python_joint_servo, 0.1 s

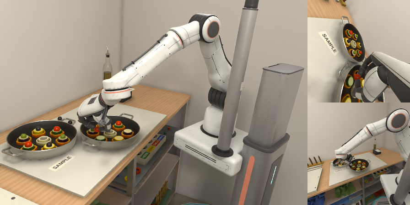R joints -79 26 98 -74 76 50, 330 505 93, 22 -44 -87, 90 44 1, 7, tips 24 45 155, 26 85 156, 9 63 91, -14 60 82, -31 59 74. Torso joints 530. Base. Camera -501 1053 599, 65 -68 -35, -70 -71 8
arm.servo_j([-1.385, 0.454, 1.718, -1.299, 1.332, 0.875])
arm.gripper.move(0.007)
arm.move_thumb(0.024, 0.045, 0.155)
arm.move_index(0.026, 0.085, 0.156)
arm.move_middle(0.009, 0.063, 0.091)
arm.move_ring(-0.014, 0.060, 0.082)
arm.move_little(-0.031, 0.059, 0.074)
torso.move(0.530)
base.move(0.000, 0.000, 0.000)

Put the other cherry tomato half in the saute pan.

arm.servo_j([-1.350, 0.439, 1.792, -1.311, 1.281, 0.939])
arm.gripper.move(0.000)
arm.move_thumb(0.025, 0.049, 0.153)
arm.move_index(0.026, 0.082, 0.155)
arm.move_middle(0.009, 0.063, 0.092)
arm.move_ring(-0.015, 0.060, 0.082)
arm.move_little(-0.030, 0.059, 0.074)
